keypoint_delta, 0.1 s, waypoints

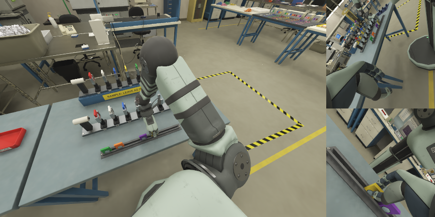R -48 552 287, 0 100 -1, 37 -1 -93, 7, tips 13 30 104, 20 49 105, 5 50 105, -8 34 55. L -457 444 -283, -2 99 -12, -20 -12 -97, 30, tips 13 -18 104, 17 -60 105, 3 -60 105, -11 -61 103. Base. Head -41 50. Camera 602, 0 77 64, 100 0 0

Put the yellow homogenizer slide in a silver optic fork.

R500499500502500495499500504t500501500i500501500m500498500r500500500 L500500500500501504499500495t499500500i500500500m500500500r500500500 B500500500
